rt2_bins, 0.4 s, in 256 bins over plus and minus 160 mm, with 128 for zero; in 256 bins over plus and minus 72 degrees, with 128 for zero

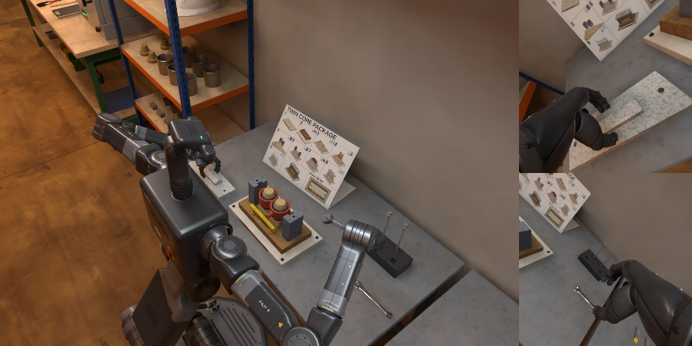R 372 -391 1164, 0 0 -100, 95 31 0, 50, tips 15 14 124, 23 79 126, 6 80 126, -10 40 66, -22 39 59. L 282 428 894, 0 0 -100, -100 -3 0, 49, tips 15 -15 124, 24 -78 125, 7 -79 125, -10 -40 66, -21 -39 59. Base. Camera -285 -828 2185, 40 60 -69, 83 -56 0

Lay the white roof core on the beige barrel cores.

0 128 128 128 128 128 128 122 128 128 128 128 128 128 128 128 128 128 128 128 128 128 128 128 128 124 128 128 128 124 128 128 128 128 128 128 128 128 128 128 128 128 128 128 128 128 128 128
